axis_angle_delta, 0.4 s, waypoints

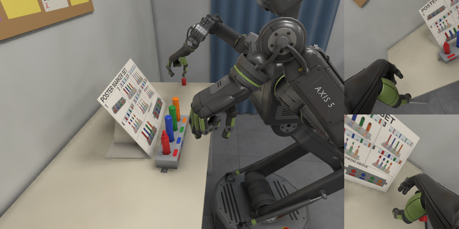R 407 -221 178, 2 0 -100, 94 -35 2, 43, tips 15 17 124, 24 76 125, 7 76 125, -10 40 66, -21 39 59. L 340 430 301, 0 0 -100, -100 9 0, 27, tips 15 -17 125, 15 -75 125, 6 -44 74, -10 -41 66, -21 -39 59. Base. Camera 399 817 599, 5 -85 -53, -100 0 -8

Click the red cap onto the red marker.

right position: -1.8 -14.0 -2.7; rotation: -0.67 0.53 -0.52 0.8; gripper: 4.3; thumb: 0.0 0.0 0.0; index: 0.0 0.0 0.0; middle: 0.0 -0.1 0.0; ring: 0.0 0.0 0.0; little: 0.0 0.0 0.0
left position: 0.0 -0.1 0.0; rotation: 0.98 -0.10 0.17 0.1; thumb: 0.0 0.0 0.0; index: 0.0 -0.1 0.0; middle: 0.0 0.0 0.0; ring: 0.0 0.0 0.0; little: 0.0 0.0 0.0
base: 0.0 0.0 0.0
